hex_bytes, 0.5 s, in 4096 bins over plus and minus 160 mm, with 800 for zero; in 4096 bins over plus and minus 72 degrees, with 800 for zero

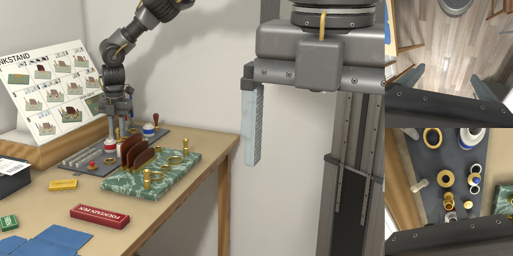R -271 541 1456, 0 100 0, 96 0 -29, 25. L 109 164 359, 0 100 0, 89 0 -45, 110. Base. Camera 1398, 0 34 94, 100 1 0

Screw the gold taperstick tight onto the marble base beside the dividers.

52893A5088017FD6FDDD1800800800800800800000800800800
